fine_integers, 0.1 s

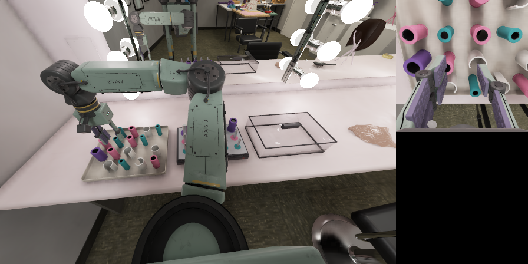R 598 298 123, 0 -1 -100, 0 -100 1, 44. Base. Head -6 49. Camera 234 -8 533, 66 -7 -75, -10 -100 0
59765,29766,12292,31328,25,-19,4385,0,0,0,-993,8513

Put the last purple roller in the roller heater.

58848,34681,11992,31375,26,23,4385,-18,-1,2,-995,8510
